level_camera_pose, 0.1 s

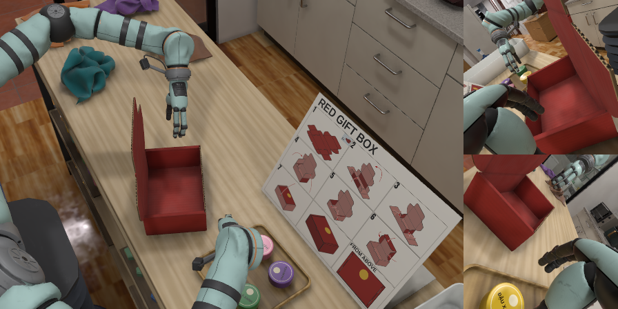R -8 963 617, -1 99 10, -10 -10 99, 73, tips 13 -3 104, 18 82 106, 4 82 106. L -147 924 952, -20 96 -17, -38 8 92, 62, tips 12 -2 104, 18 -76 105, 4 -76 105. Base. Camera 1897, 0 74 68, 100 0 0
R498741404499599510490490599073t500500500i500500500m500500500 L463731488480596483462508592062t500500500i500500500m500500500 B500500500

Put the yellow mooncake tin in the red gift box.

R498741404498599510476490596073 L463731488479596483463509592062t500499500
